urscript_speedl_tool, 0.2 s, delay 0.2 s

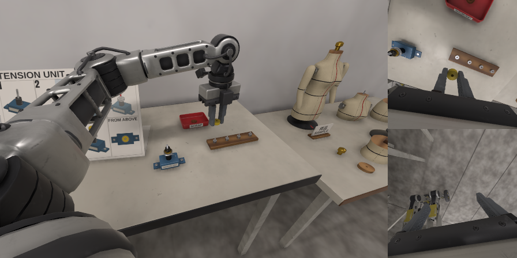R 445 247 -101, 0 100 0, 79 0 -61, 110. L 73 271 423, 0 100 1, 91 0 42, 24. Base. Head 38 36. Camera 394, 0 58 81, 100 0 0

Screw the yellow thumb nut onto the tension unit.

speedl(in_tool([0.000, 0.000, 0.000, 0.00, 0.00, 0.00]), a=5) # right
rq_move(0) # right
speedl(in_tool([0.014, -0.217, 0.003, -0.02, -0.02, -0.34]), a=5) # left
rq_move(255) # left
set_base([0.000, 0.000, 0.00])
set_head([0.00, 0.00])
